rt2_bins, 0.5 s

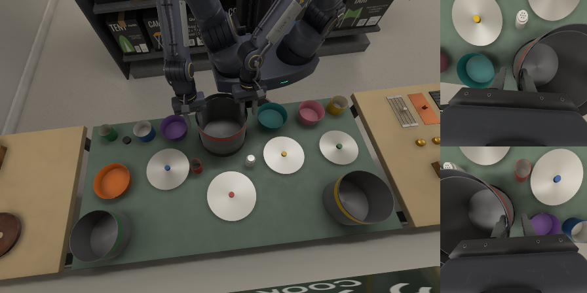R 319 -357 159, 26 1 -97, 0 -100 -2, 33. L 322 -149 161, 26 -3 -97, -2 -100 2, 33. Base. Camera 728 -319 831, -40 5 -92, 21 98 -4

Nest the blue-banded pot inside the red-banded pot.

0 127 141 142 128 128 128 185 128 116 143 128 128 128 184 128 128 128
